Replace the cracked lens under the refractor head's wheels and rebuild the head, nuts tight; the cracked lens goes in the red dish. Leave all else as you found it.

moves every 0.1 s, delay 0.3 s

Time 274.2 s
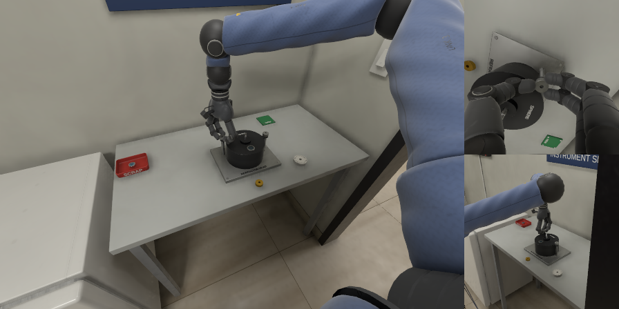C543 R486620400500600500448500585013t500478659i515514660m485514660e588514374 E487543

Rt500496500i500506500m500505500
Rt500495500i500508500m500507500
Rt500498500i500506500
Rt500501500
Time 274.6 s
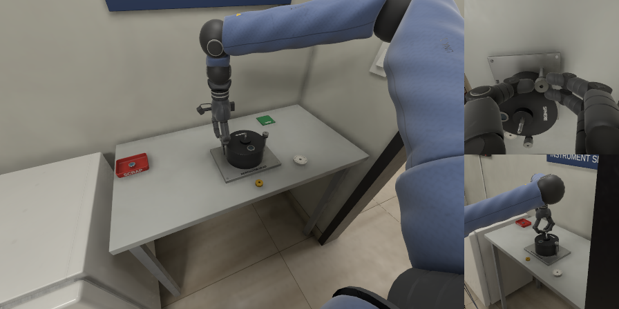C543 R486620400500600500474500597020t500475659i515518660m485518660e588515374 E487543

R499498499501498500500e499497499
R499498499501483500500t500502500e496481494
R500498499500465500500e495478493
R500498499500456500500
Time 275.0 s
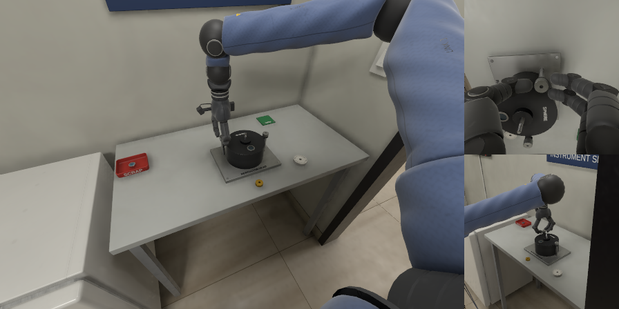C543 R486620400500600500473500596027t500474659i515524660m485523660e588514374 E487543

R500499499500453500500e498492497
R500499499499453500500
R499498499499453500500e497491497
R500499499500453500500
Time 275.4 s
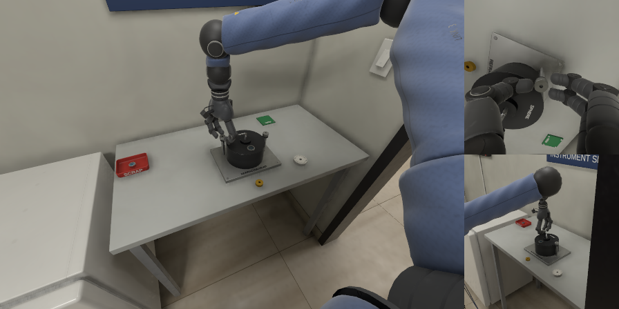C543 R486620401500600500417500556026t500475659i515524660m485523660e586506371 E487543

R499498499500453500500e497491497
R500498499500453500500
R499499500500453500500e496491497
R499499500500455500500
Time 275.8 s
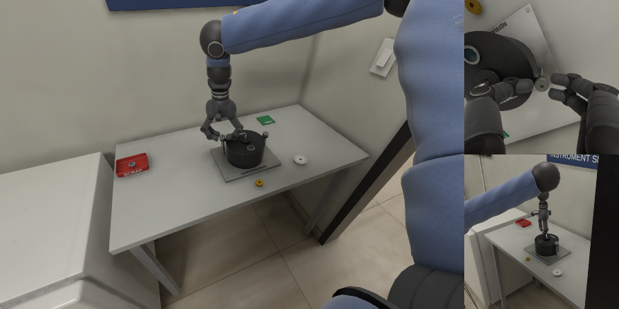C543 R486620401500600500400500496026t500475659i515524660m485523660e584501370 E487543

R499498499500456500500e499499500
R499498499500455500500
R499499499500454500500
R499499499500453500500e495491497
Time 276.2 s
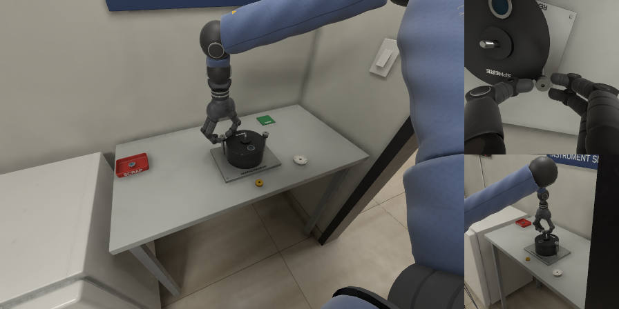C543 R486620401500600500426500433026t500475659i515524660m485523660e583498368 E487543

R499499499500452500500
R498497499500452500500e494489496
R499498499500453500500
R499498499500453500500e494490495
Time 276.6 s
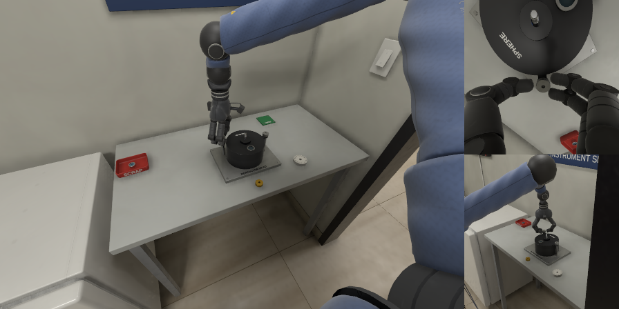C543 R486621401500600500497500400026t500475659i515524660m485523660e581494367 E487543

R499499499500452500500
R499499498500451500500e493489495
R499498498500451500500
R499498498500451500500e492488495
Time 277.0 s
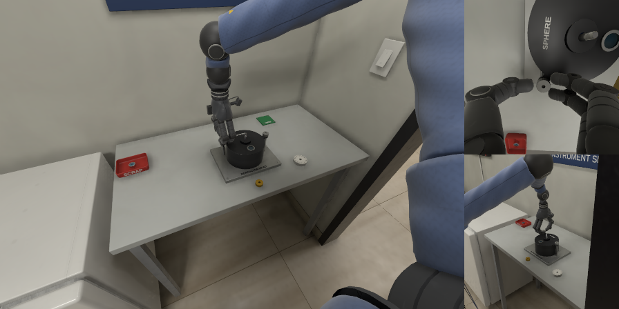C543 R486620401500600500557500418026t500475659i515524660m485523660e578489365 E487543

R499499499500450500500
R499498499500450500500e491488494
R500499498499451500500
R500498498500451500500
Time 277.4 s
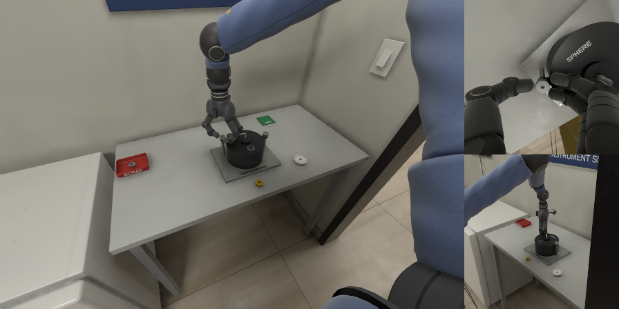C543 R486621401500600500599500489026t500475659i515524660m485523660e575483362 E487543

R500498499500451500500t500505500i500495500m500495500e490488493
R500498498500450500500
R499498498500450500500i500495500m500495500e488487492
R500499499500451500500t500498500i500495500m500495500
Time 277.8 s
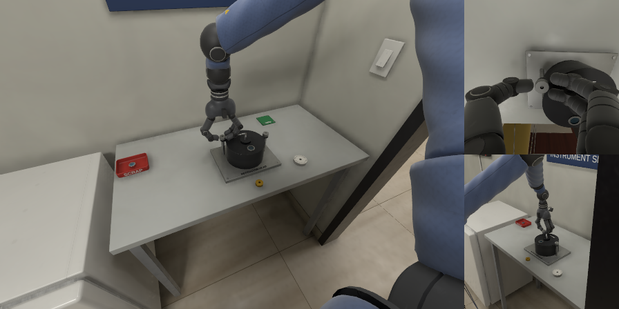C543 R486620401500600500585500552025t500476659i515523660m485523660e570477358 E487543

R501498499500454500500i500495500m500495500
R501498499499472500500i500495500m500499500
R500499499500490500500i500495500m500501500
R499499500t500502500i500499500m500499500
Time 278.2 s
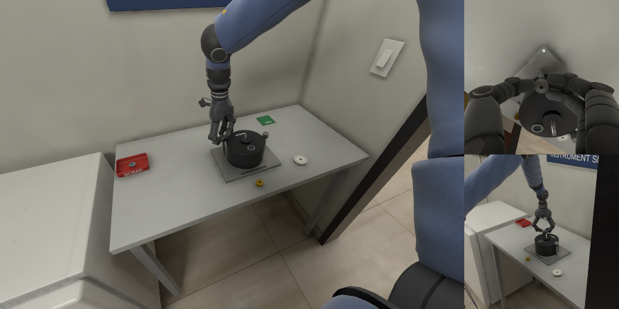C543 R486620400500600500523500597018t500475659i515516660m485516660e566471355 E487543

Rt500505498i500499499m500497499
R499498498500504500500t500507497i500498498m500495498
R499499499500521500500t500505498m500497499e510514510
R499499500500540500500t500505497i500497498m500497498
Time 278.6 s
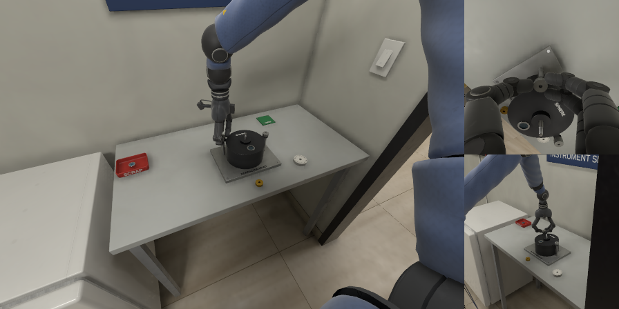C543 R486620400500600500520500598016t500476659i515514660m485515660e565470354 E487543

R499499500500549500500t500506497i500496498m500496498
R498498499500550500500t500507497i500496498
R498498500500550500500t500508496i500495498m500495498e509515509
R498498500501550500500t500508496
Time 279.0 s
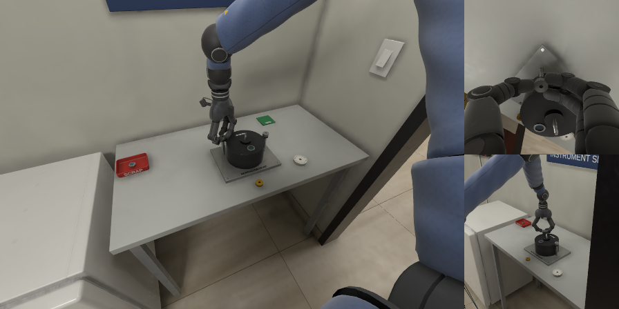C543 R486621400500600500564500577014t500477658i515514659m485514659e570476358 E487543

R498498500501550500500
R498498500500550500500i500495497e508516509
R498498500500550500500m500494497
R499499500500550500500
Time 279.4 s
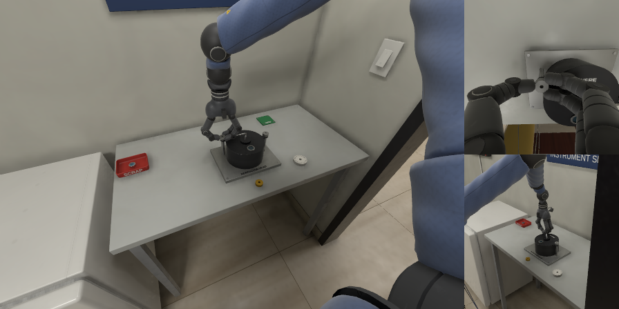C543 R486620401500600500599500512013t500479658i515514660m485514659e575482362 E487543

R499498501500550500500e506515507
R499498501500550500500
R499498500500550500500
R499498500500549500500e505514507
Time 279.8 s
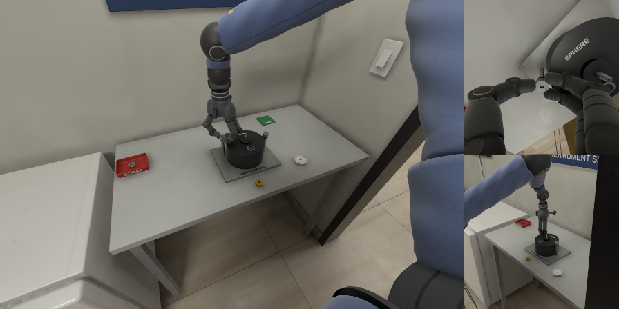C543 R486620401500600500580500441013t500479658i515514659m485515659e578488364 E487543

R499498500500548499500
R499498500501548499500
R499498500501548500500e505513505
R499498500500548500500
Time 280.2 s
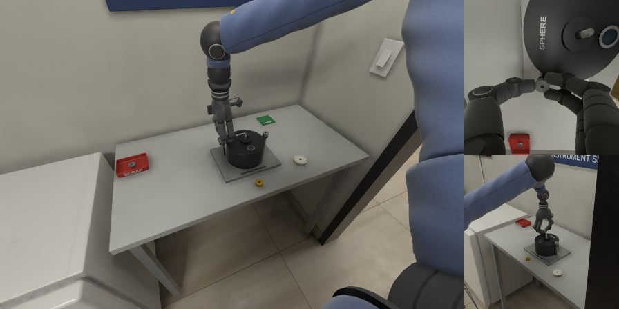C543 R486620401500600500510500401013t500479658i515515659m485515659e581494367 E487543

R499498500500548500500
R499498500500548500500e504512505
R499498500500548500500
R499498499501548499500
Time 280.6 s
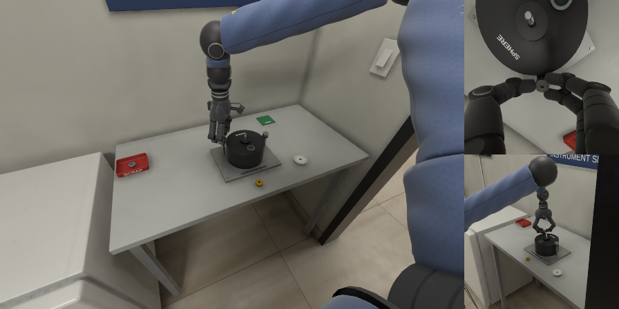C543 R486620401500600500449500414013t500479658i515515659m485515659e584499369 E487543

R499498499500548499500e503511504
R499498500500548500500
R499498499501548500500e504511504
R499498499500547500500
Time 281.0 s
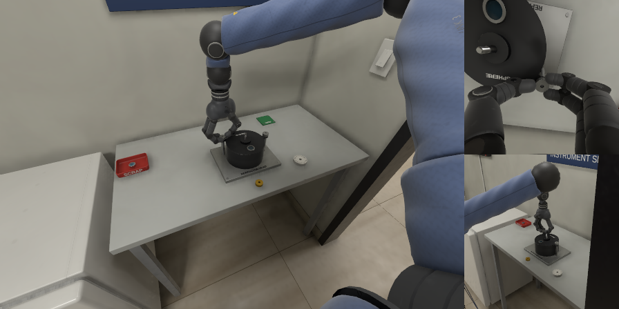C543 R486620400500600500405500469012t500479658i515515659m485514659e585503371 E487543

R499498499500548500500e502511504
R499498499500548500500
R499498499500548499500t500506497m500495498
R499498499500548500500t500503499i500497499m500498499e501510503
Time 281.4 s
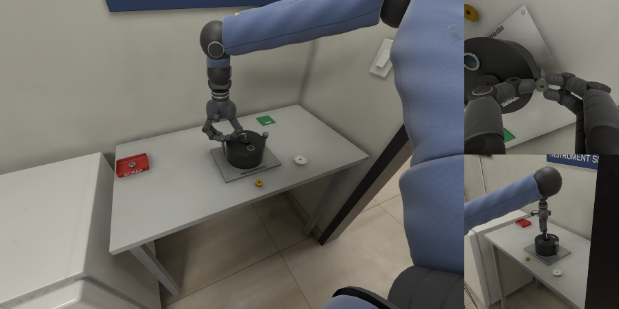C543 R486621400500600500412500547012t500479658i515514659m485514659e587508372 E487543

R498498499501548500500t500499500i500501500m500501500
R499498499500539500500t500499500i500502500m500502500
R499499499500520500500t500498500i500504500m500503500
Rt500497499i500504500m500504500
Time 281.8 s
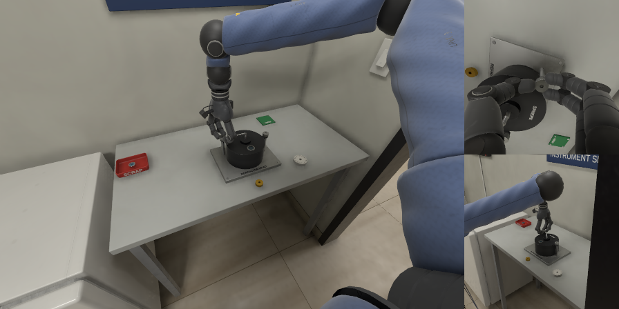C543 R486620400500600500457500590014t500478659i515514659m485514659e588512373 E487543

Rt500495500i500508500m500507500
R499498498i500506500
Rt500500501m500505500
Rt500502500
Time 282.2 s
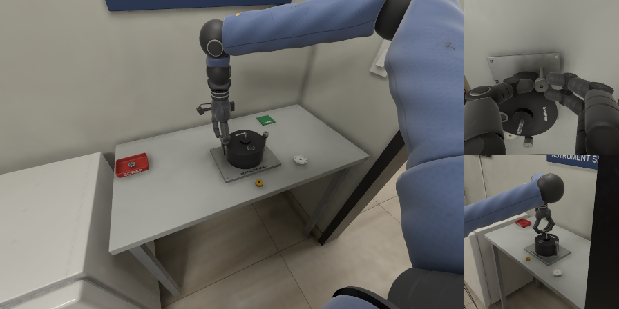C543 R486620400500600500474500596024t500473658i515521659m485520659e588513374 E487543

Ri500501501m500501501
hold
Rt500501500
hold
hold
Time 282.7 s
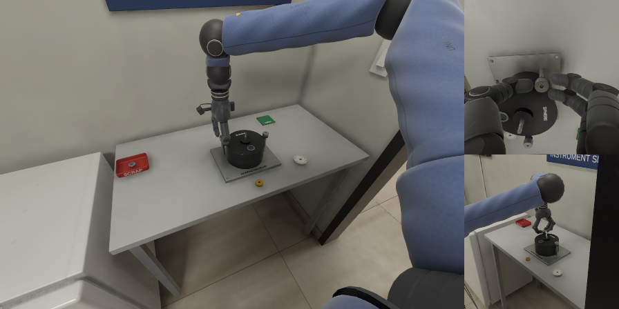C543 R486620400500600500473500596026t500475659i515524660m485523660e588513374 E487543

R500498498500480500500e498496499
R500498499500460500500
R499498499500453500500e498492498
R500500499500453500500
R500499499500452500500e498492497
R500498499500453500500
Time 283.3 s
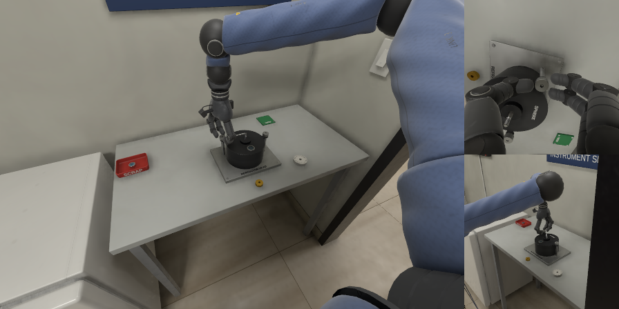C543 R486620400500600500432500574026t500475659i515524660m485523660e587510373 E487543

R499498499500453500500e497492497
R499498499500452500500
R499498500500453500500e496492498
R499499500500453500500
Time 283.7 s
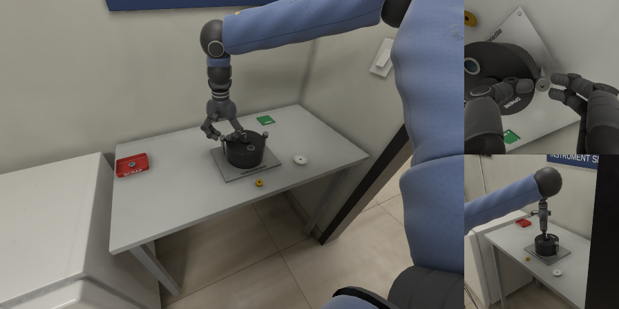C543 R486620400500600500401500510026t500475659i515524660m485523660e587506371 E487543

R499499499500453500500e495491497
R499498499500453500500
R499498499500453500500
R499499499500452500500e495491497
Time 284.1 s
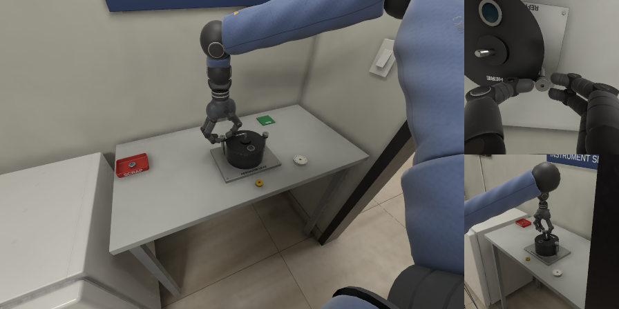C543 R486620401500600500424500435026t500475659i515524660m485523660e585501370 E487543

R500499499500453500500
R499498499500453500500
R499498499500453500500e493489496
R498498499500453500500
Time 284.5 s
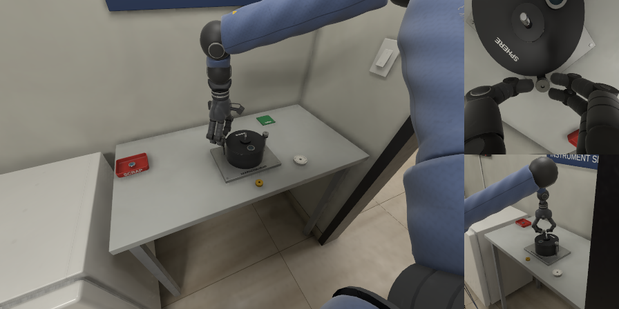C543 R486620401500600500486500401026t500475659i515524660m485523660e583497368 E487543

R499498499500453500500
R499499499500453500500e494490496
R499498499500452500500
R499498498500451500500
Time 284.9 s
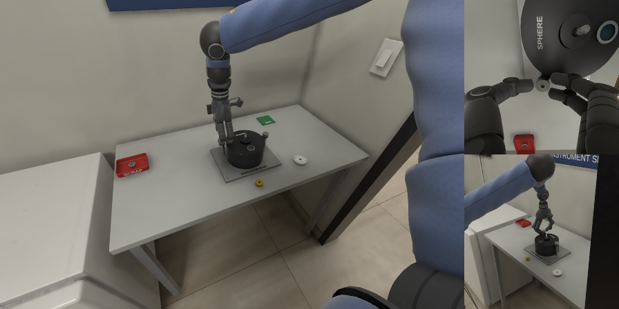C543 R486620401500600500547500412026t500475659i515524660m485523660e580492366 E487543

R499498498500451500500e493489495
R500498499500451500500
R499498498500450500500e492488494
R500499499500450500500
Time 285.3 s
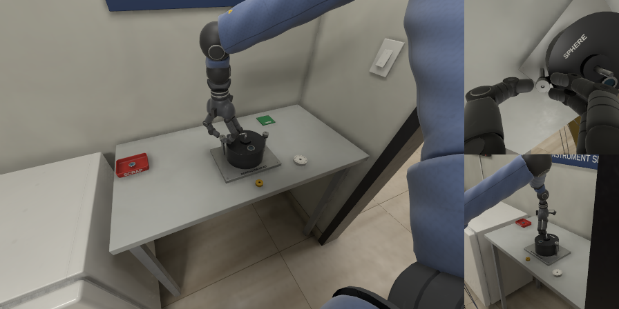C543 R486620401500600500594500467026t500475659i515524660m485523660e577486363 E487543

R500499499500451500500t500502500i500498500m500498500e491488494
R499499498500451500500t500505500i500495500m500495500
R499498498500451500500i500495500m500495500
R500498498499450500500t500499500i500495500m500495500e490489493
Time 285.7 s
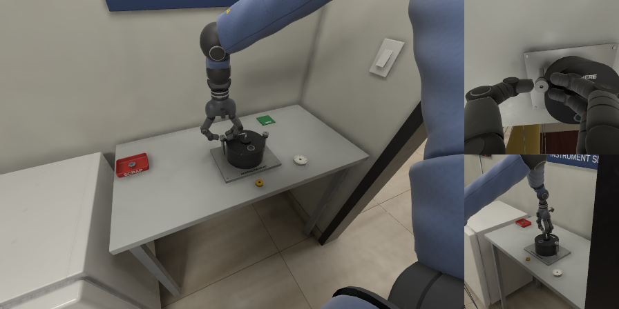C543 R486620401500600500587500549024t500476659i515523660m485522660e573480360 E487543

R501498499499450500500i500495500m500495500
R501498499500458500500i500495500m500495500
R500498499500478500500i500495500m500495500
R499499499500494500500i500495500m500495500
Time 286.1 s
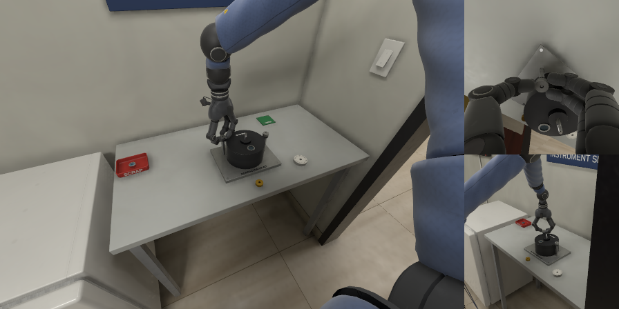C543 R486620400500600500539500592019t500476659i515518660m485517660e568474357 E487543

Rt500502499i500499499m500499499
Rt500507497i500496497m500496497
R499499498500508500500t500513494i500492495m500492495e508511507
R498499498500527500500t500518491i500487492m500487492e526534521
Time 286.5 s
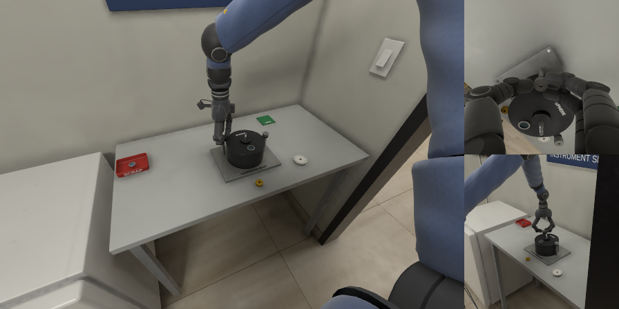C543 R486620400500600500520500598015t500475659i515514661m485513661e567472356 E487543

R499498499501544500500t500516492i500487493e528539523
R499498500501550500500t500516492i500485492m500485492
R498498500500550500500i500486493
R498498500500549500500e507515507
